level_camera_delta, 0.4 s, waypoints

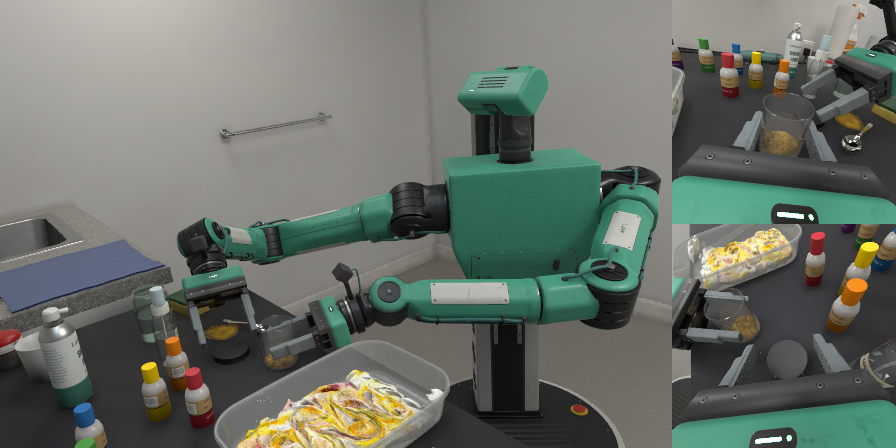R -239 435 820, 30 63 -71, -92 -1 -39, 80. L -149 441 784, -96 17 -21, -21 1 98, 57. Camera 480, -3 29 96, 99 10 0

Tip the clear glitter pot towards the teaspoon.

R496445524500488500482 L505463499489502493483
